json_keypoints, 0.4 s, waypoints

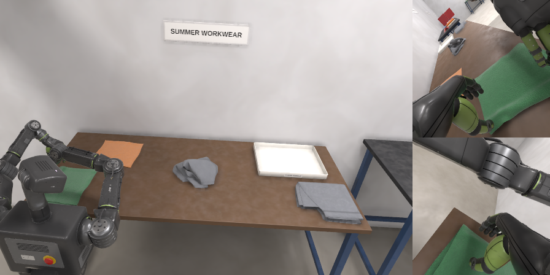R 391 230 104, 1 0 -100, 2 100 0, 59, tips 15 9 124, 21 84 125, 4 84 125, -12 85 121, -28 87 109. L 584 267 107, 0 -1 -100, 2 100 -1, 60, tips 15 -9 125, 21 -84 125, 4 -84 125, -12 -85 122, -27 -87 110. Base. Camera -751 -650 1154, 85 5 -52, 9 -100 5
{"right": {"points": [390.4, 230.2, 224.4, 390.7, 190.7, 104.3, 392.0, 270.2, 104.5], "thumb": [14.5, 9.4, 124.1], "index": [20.9, 83.7, 124.9], "middle": [3.6, 84.0, 125.0], "ring": [-12.4, 84.7, 121.4], "little": [-28.0, 87.2, 109.3]}, "left": {"points": [583.6, 268.3, 227.4, 584.9, 306.5, 106.9, 583.4, 226.6, 108.0], "thumb": [14.9, -9.3, 124.5], "index": [21.1, -84.3, 125.3], "middle": [4.0, -84.2, 125.4], "ring": [-12.5, -84.6, 121.7], "little": [-27.1, -86.8, 109.5]}, "base": [0.0, 0.0, 0.000]}

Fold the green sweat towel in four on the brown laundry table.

{"right": {"points": [390.0, 196.2, 220.3, 390.0, 163.3, 99.9, 391.2, 231.4, 100.6], "thumb": [14.7, 15.3, 124.2], "index": [20.9, 78.6, 124.9], "middle": [3.8, 78.6, 125.0], "ring": [-12.4, 79.0, 121.4], "little": [-27.1, 81.2, 109.4]}, "left": {"points": [585.6, 220.7, 222.5, 586.7, 246.4, 102.1, 585.6, 191.5, 102.9], "thumb": [15.9, -24.3, 123.1], "index": [21.1, -75.0, 124.8], "middle": [4.0, -78.7, 125.0], "ring": [-12.5, -78.6, 121.7], "little": [-27.0, -81.0, 109.6]}, "base": [-0.1, 0.2, 0.000]}
